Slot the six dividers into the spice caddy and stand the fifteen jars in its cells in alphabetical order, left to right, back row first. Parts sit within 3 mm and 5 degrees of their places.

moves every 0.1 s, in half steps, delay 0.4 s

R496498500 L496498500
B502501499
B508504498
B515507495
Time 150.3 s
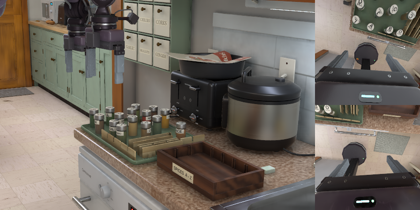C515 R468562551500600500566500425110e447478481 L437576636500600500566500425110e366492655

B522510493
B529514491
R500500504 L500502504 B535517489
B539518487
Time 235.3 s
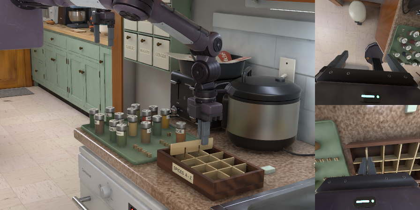C515 R537615579501600500552500415003e487509535 L447562729500600500555500417110e375474731

hold
hold
hold
R499502502501500498500
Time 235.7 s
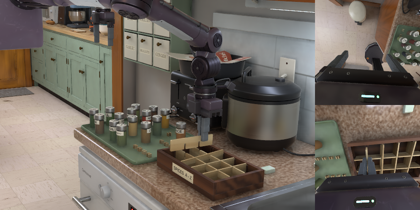C515 R537612578500600500552500415003e486508535 L447562729500600500555500417110e375474731

R503506503
R502504501501500498500
R498500499
R494500498
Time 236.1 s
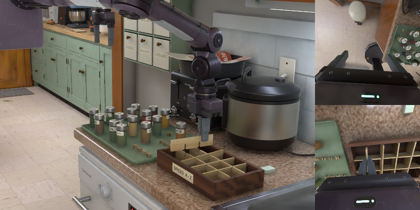C515 R537612578500600500552500415003e486508535 L447562729500600500555500417110e375474731

hold
R494498500
R495498502
R497498503
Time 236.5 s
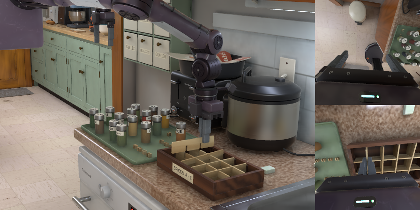C515 R538614579501600500552500415003e487509535 L447562729500600500555500417110e375474731

R499498504
R501498503
R500498500
R499498497
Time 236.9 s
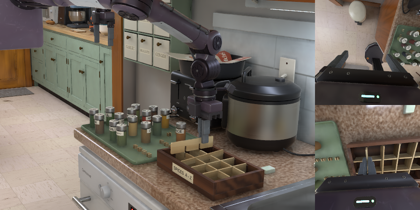C515 R537614579501600501552500415003e486509535 L447562729500600500555500417110e375474731

R498498495
R495500496
hold
R493498502
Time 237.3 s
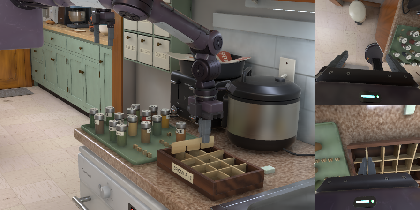C515 R538614579501600501552500415003e487509536 L447562729500600500555500417110e375474731

R492498504
R497498503
R499498504
R499498502
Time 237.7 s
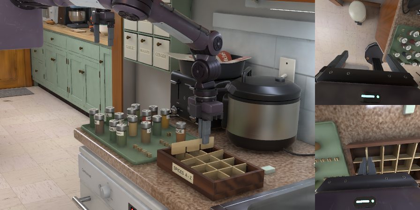C515 R538614578501600501552500415003e487509535 L447562729500600500555500417110e375474731

R501500498
hold
R498500495
hold
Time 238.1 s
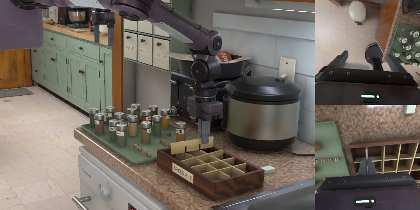C515 R537614579501600501552500415003e487509535 L447562729500600500555500417110e375474731

R494500498
R493498502
R492498504
R495498502
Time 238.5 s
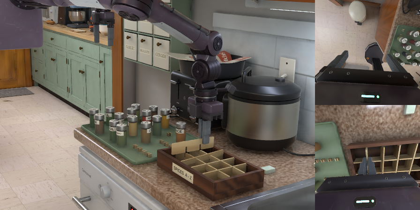C515 R538615578501600501552500415003e487509535 L447562729500600500555500417110e375474731

R499498504
R501498503
R501498498
hold
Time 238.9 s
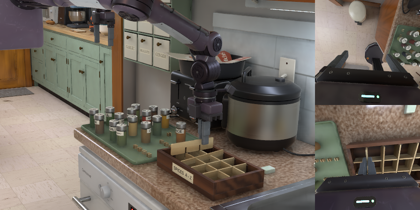C515 R537615579501600501552500415003e486509535 L447562729500600500555500417110e375474731

R499498497
R499500497
R496500499
R495498502
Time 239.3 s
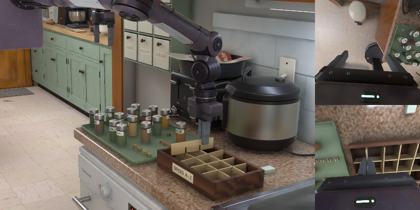C515 R537615579501600500552500415003e487509536 L447562729500600500555500417110e375474731

R494498504
hold
R495500502
R496500501
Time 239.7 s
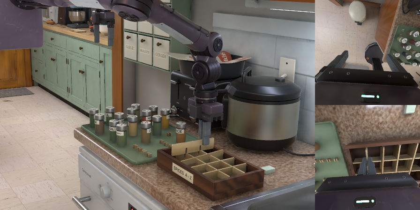C515 R538615578501600501552500415003e487509535 L447562729500600500555500417110e375474731

R498498499
R499498497
R499498497
hold
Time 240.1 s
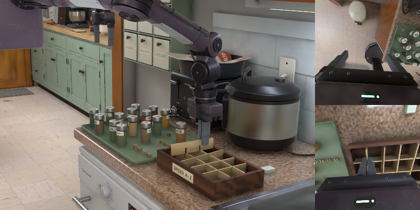C515 R537615579502600500552499414003e487510536 L447562729500600500555500417110e375474731

hold
R497500501
R495500502
hold
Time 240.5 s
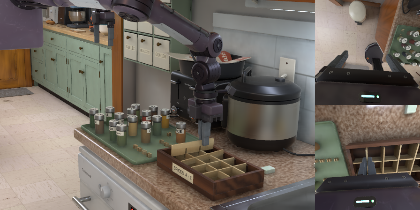C515 R538616579501600501552500415003e487510536 L447562729500600500555500417110e375474731

R495498502
R497498501
R498498499
hold
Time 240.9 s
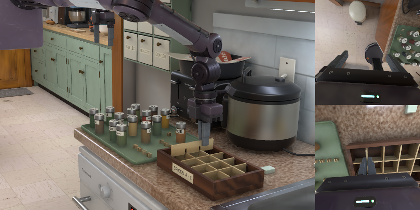C515 R537616579501600500552500415003e487510536 L447562729500600500555500417110e375474731

R498498499
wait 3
R496508501
R496518501
R498520499
R498518499
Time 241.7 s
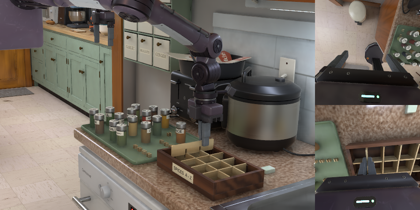C515 R538616579501600501552500415003e487510536 L447562729500600500555500417110e375474731

R497516501
R497514501
R497508501
hold
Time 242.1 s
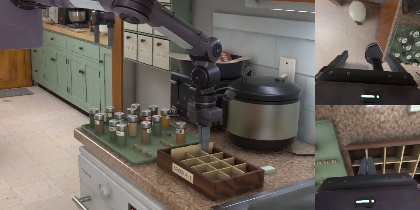C515 R537619579501600500552500415003e487511537 L447562729500600500555500417110e375474731

hold
R497500501500500500513
hold
hold
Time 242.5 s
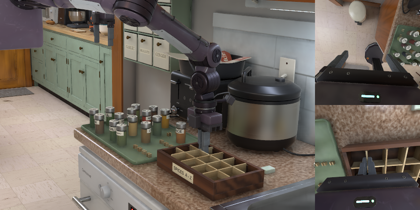C515 R537623579501600501552500415003e488513538 L447562729500600500555500417110e375474731

hold
R496498499
hold
R496484499
R496462501e501480498
R486442510
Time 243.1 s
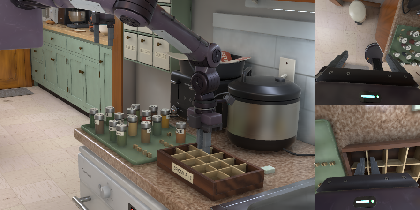C515 R538623579502600501552500414016e488513538 L447562729500600500555500417110e375474731

R468430524
R444442541500500500532
R426468556
R417490563500496500500
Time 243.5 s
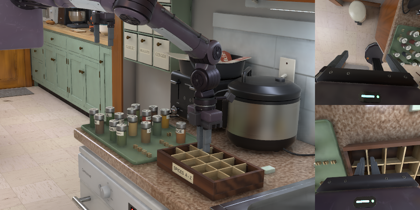C515 R537618579502600501552500415016e487509536 L447562729500600500555500417110e375474731

R416498567499488502500
R413498568499480502500e517498530
R414498567500474500500
R414498567502472501500
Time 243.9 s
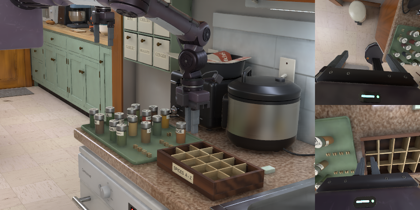C515 R524608589502600501552500415020e485507533 L447562729500600500555500417110e375474731

R412500566501472503500
R415498565499472502500
R415498565500472500500e523504570
R416498567500472500500
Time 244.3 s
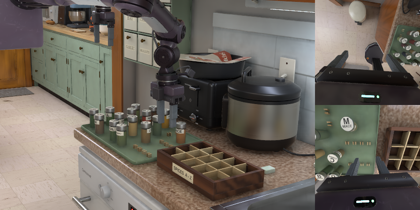C515 R508608602502600501563499423048e488507537 L447562729500600500555500417110e375474731

R416498567499472502500
R415500565499472502500
R415498563500470500500e508508594
R423498555500470500500
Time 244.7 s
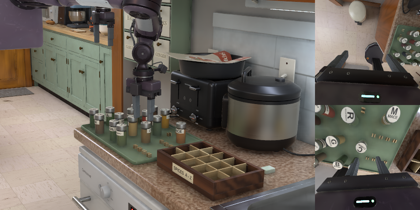C515 R489608617501600501579500438048e492509549 L447562729500600500555500417110e375474731

R436500547500468500500
R444500541500474500500
R448500538499484502500e492492567
R453502536e488486568
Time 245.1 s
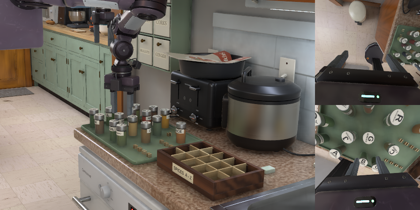C515 R469608633500600500592500460048e495511573 L447562729500600500555500417110e375474731

R459506530502498501500e487498553
R472508518e490504533
R489502507
hold
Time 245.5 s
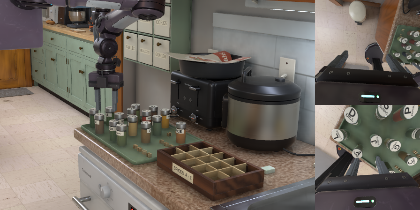C515 R457608643500600499597500476048e493511588 L447562729500600500555500417110e375473731

hold
hold
hold
R499500497
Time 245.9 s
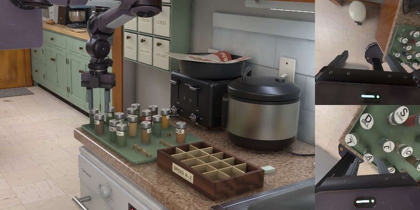C515 R452609647500600500597500476048e492511593 L447562729500600500555500417110e375474731

R499500496
R500500494
hold
hold
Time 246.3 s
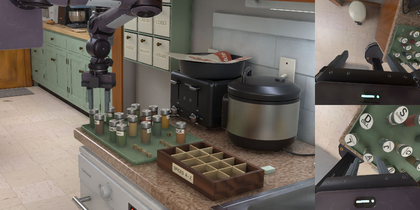C515 R452609647500600500597500476048e492511593 L447562729500600500555500417110e375474731

hold
R499520497
R499540496
R498544493
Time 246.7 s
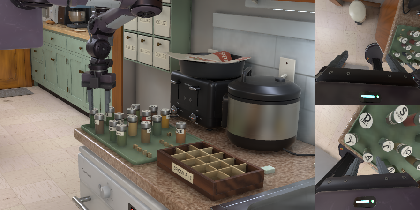C515 R452609647500600500597500476048e492511592 L447562729500600500555500417110e375474731

R499536496
R499520497
hold
hold
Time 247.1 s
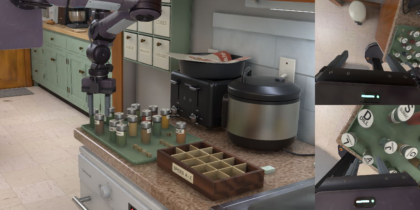C515 R452616646500600500597500476048e492516592 L447562729500600500555500417110e375474731

R497500497500500500474
hold
hold
hold
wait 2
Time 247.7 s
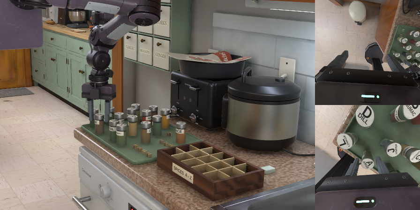C515 R452619646500600500597500476048e491517593 L447562729500600500555500417110e375474731

R499498497
hold
hold
R501476498
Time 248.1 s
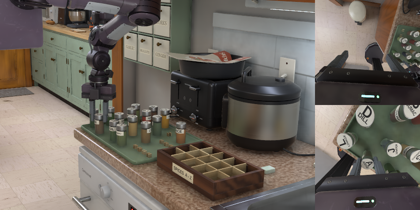C515 R452619646500600500597500476033e491517593 L447562729500600500555500417110e375474731

R501450496
R510428491e511456483
R522418480e514444469
R545432465
R566458447
R578480439
